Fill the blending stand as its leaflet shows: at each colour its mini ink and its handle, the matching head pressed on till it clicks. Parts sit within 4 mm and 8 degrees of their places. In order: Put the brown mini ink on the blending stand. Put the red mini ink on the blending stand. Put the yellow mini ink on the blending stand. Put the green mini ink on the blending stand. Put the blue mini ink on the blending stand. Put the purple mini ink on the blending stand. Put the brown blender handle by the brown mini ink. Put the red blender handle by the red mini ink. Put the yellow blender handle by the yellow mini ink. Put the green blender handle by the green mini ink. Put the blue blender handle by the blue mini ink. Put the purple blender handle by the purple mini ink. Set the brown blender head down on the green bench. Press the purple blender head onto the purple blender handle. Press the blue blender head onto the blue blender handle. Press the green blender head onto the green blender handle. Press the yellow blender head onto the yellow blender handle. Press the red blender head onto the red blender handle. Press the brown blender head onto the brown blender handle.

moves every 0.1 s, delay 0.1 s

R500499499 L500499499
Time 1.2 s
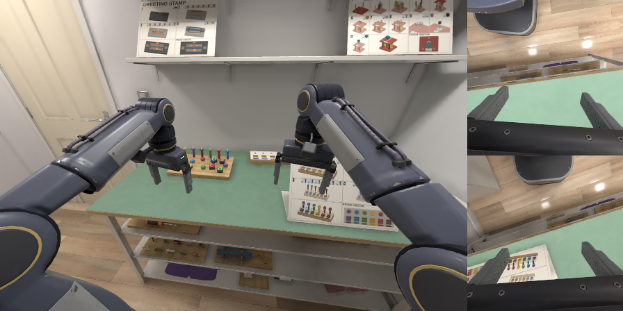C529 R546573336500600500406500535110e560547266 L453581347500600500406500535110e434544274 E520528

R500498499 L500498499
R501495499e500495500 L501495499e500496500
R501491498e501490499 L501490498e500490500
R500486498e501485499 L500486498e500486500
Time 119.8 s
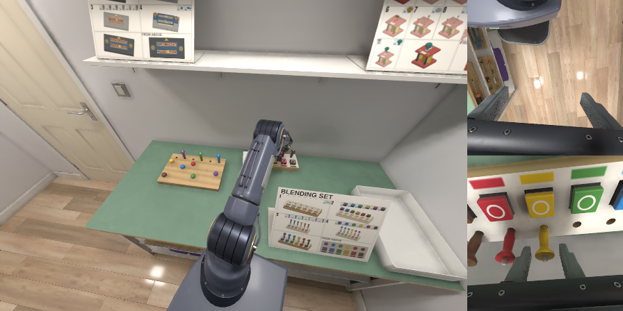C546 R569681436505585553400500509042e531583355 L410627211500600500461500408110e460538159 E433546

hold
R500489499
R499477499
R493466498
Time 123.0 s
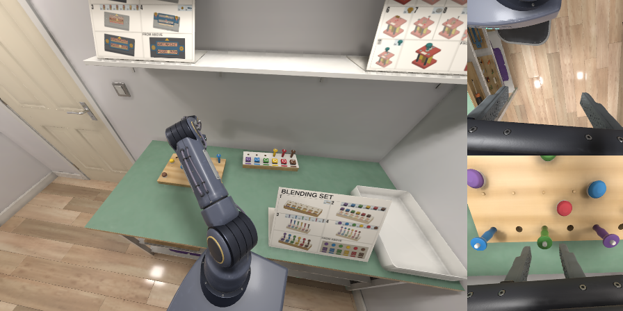C546 R447672427502599514400500509042e461580349 L410628211500600500461500408110e460538159 E433546

hold
hold
R502498499
hold
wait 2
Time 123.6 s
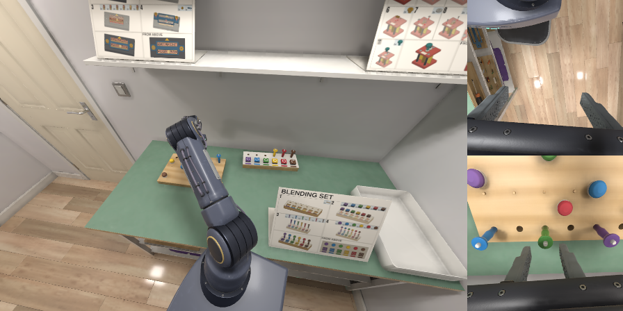C546 R447672427502599514400500508042e461580349 L410628211500600500461500408110e460538159 E433546

R500506499
R500513500500500501500
R500518502
R501519503
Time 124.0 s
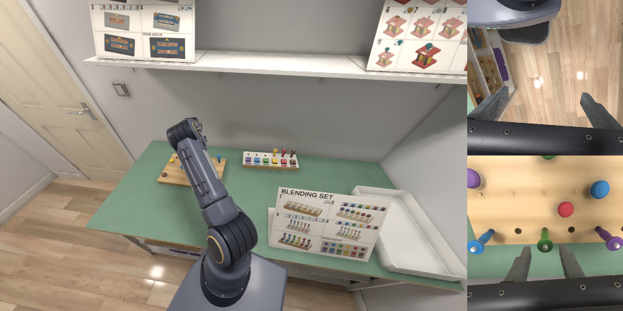C546 R447677427501599514400500509042e461583351 L410628211500600500461500408110e460538159 E433546

R500516501
R501511500
R501504500
hold
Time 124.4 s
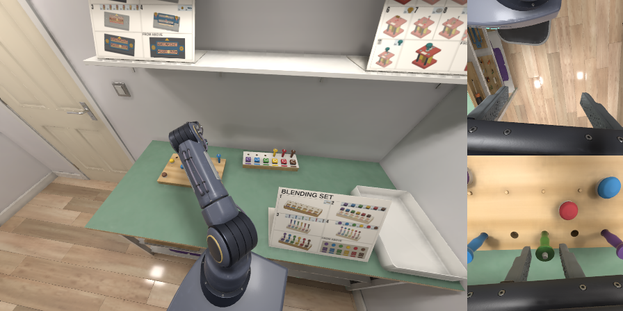C546 R448682428501599514400500509042e461587352 L410628211500600500461500408110e460538159 E433546

hold
R500499499500500500474
hold
hold
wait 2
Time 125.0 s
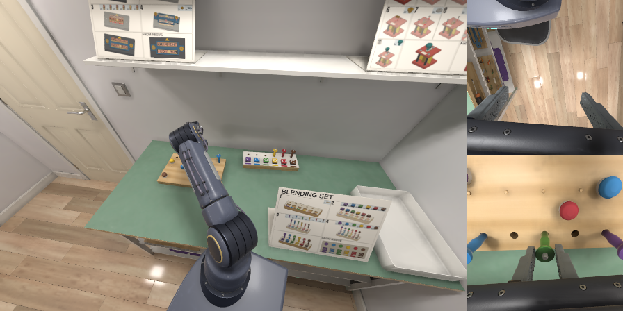C546 R447683428501599513400500509027e461587352 L410628211500600500461500408110e460538159 E433546

hold
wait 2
R501488499
R501476499
R500461499
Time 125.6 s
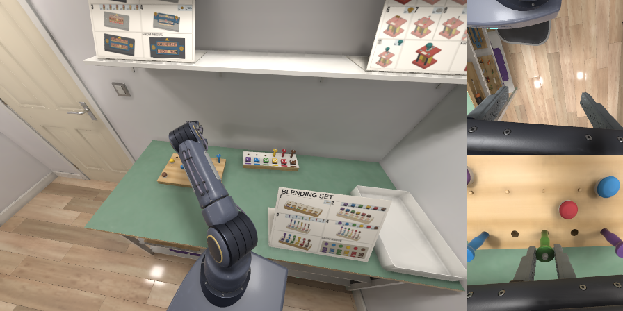C546 R447678428501599514400500508026e461584351 L410628211500600500461500408110e460538158 E433546

R503453499
R514451500
R528459500e513477493
R542472502
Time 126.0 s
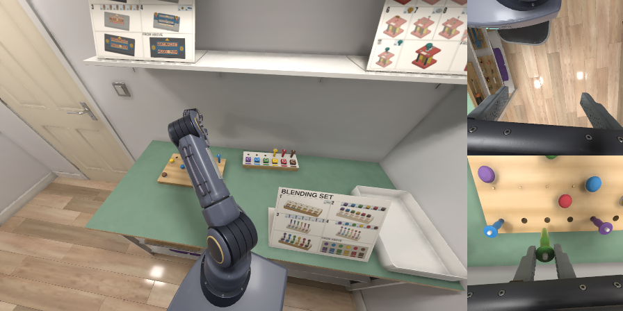C546 R453659429501599514400500508026e465574348 L410628211500600500461500408110e460538159 E433546

R548482503
R553489503
R555491503
R555494503
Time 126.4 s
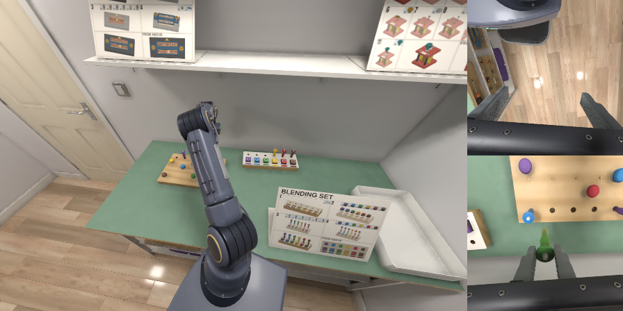C546 R475654430501599513400499508026e475568349 L410628211500600500461500408110e460538159 E433546

R555495503
R554497503
R554498503
R555498503
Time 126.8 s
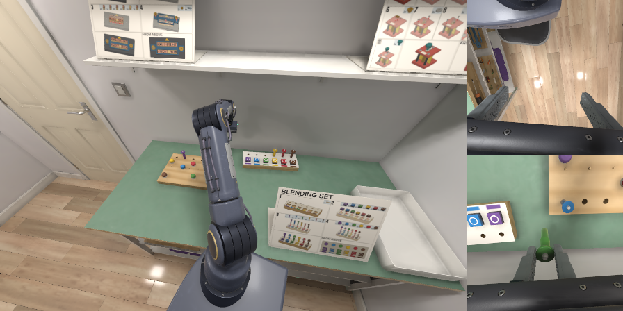C546 R498653432501599513400500508026e486568351 L410628211500600500461500408110e460538159 E433546

R554499503501501500500
R554501502
R555502502
R555504503
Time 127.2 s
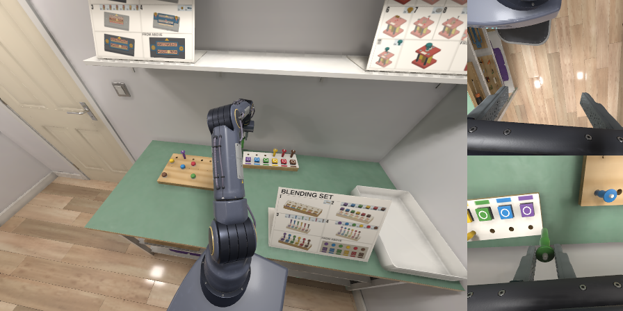C546 R521654434501599514400499509026e497571355 L410628211500600500461500408110e460538159 E433546

R554507503
R553511502
R551515502501500499500
R545522502
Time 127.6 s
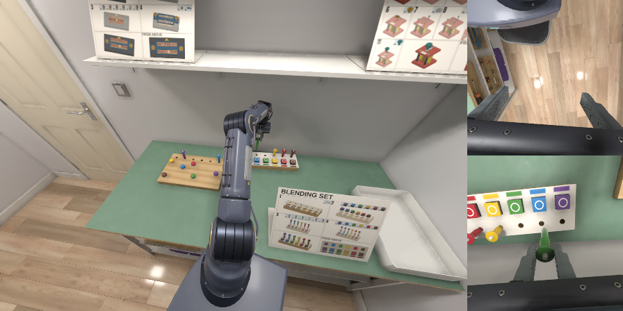C546 R543658435501599514400500509026e509580359 L410627211500600500461500408110e460538159 E433546

R539528502
R525528501
R513524500
R503512500
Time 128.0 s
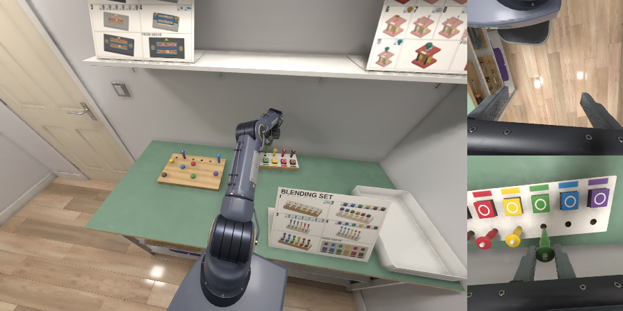C546 R555670436501599514400500509026e517590362 L410627210500600500461500408110e460538158 E433546

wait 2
R500499499
hold
R500500499
R499502499499500501500
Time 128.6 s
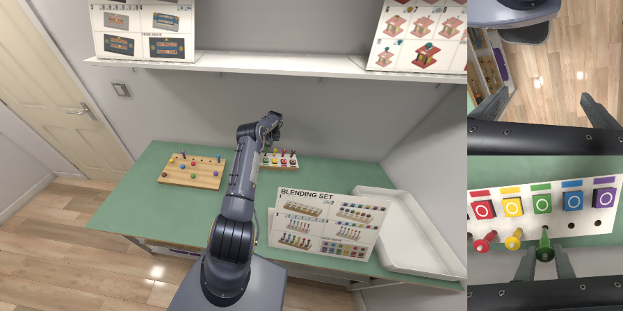C546 R555672436502599515400500509026e517591362 L410627210500600500461500408110e460538159 E433546

R499503499
R500504498
R500504498
R499504499
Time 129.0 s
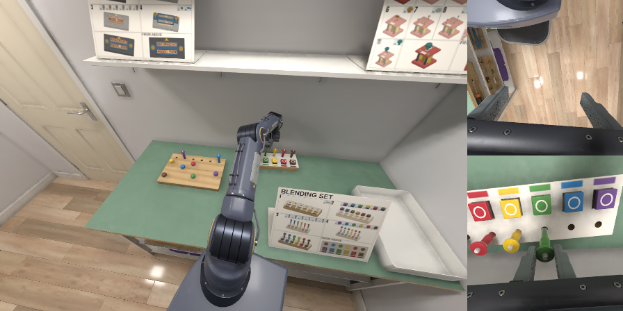C546 R555674436501599514400499509026e518592363 L410627210500600500461500408110e460538159 E433546

R499504499
R500504499
R500505499
R500505499
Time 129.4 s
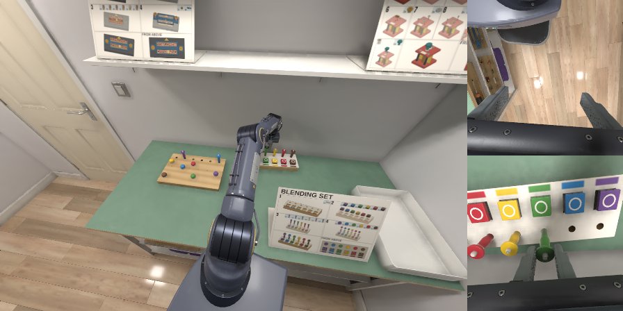C546 R555676436501599514400500509026e518593363 L410627210500600500461500408110e460538159 E433546

R500504499
R500504499
R500504499
R500504499
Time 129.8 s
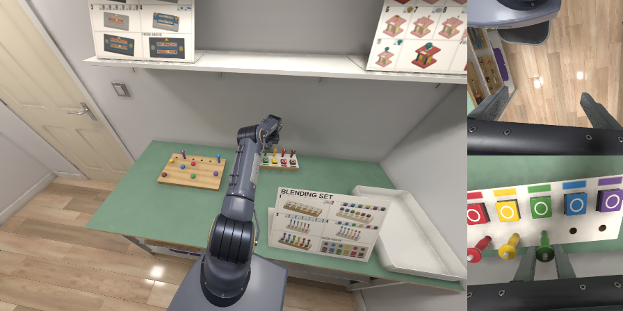C546 R555678436501599514400500509026e518595363 L410627210500600500461500408110e460538159 E433546

R500504499
R500504499
R500504499
R500504499
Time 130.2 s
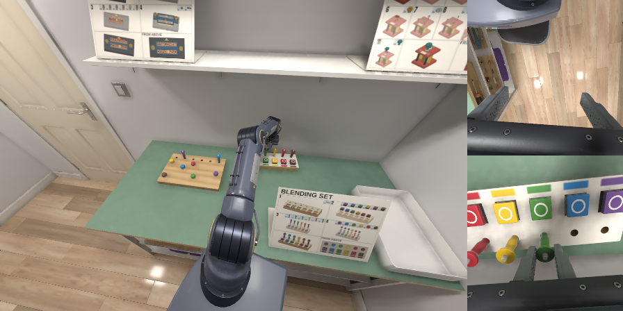C546 R555680436501599514400500509026e518596364 L410627210500600500461500408110e460538159 E433546

R500503499
hold
R500501498
hold
hold
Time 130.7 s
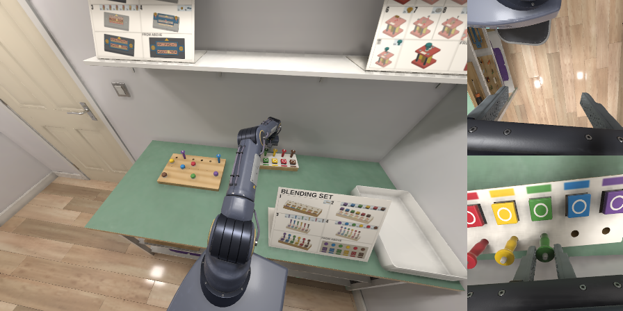C546 R555681436501599514400500509026e518596364 L410628211500600500461500408110e460538159 E433546

R500501499500500500516
hold
hold
hold
hold
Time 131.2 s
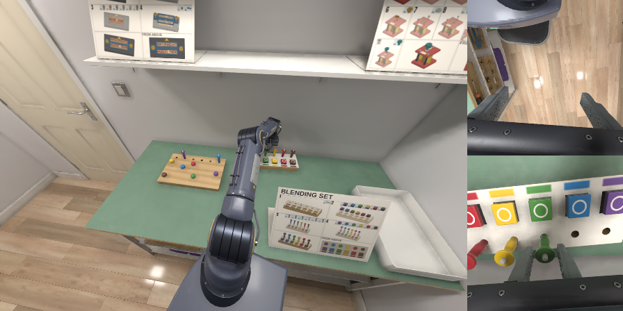C546 R555682436501599514400499509042e518597364 L410627211500600500461500408110e460538159 E433546

R500499498
Re497502502
hold
hold
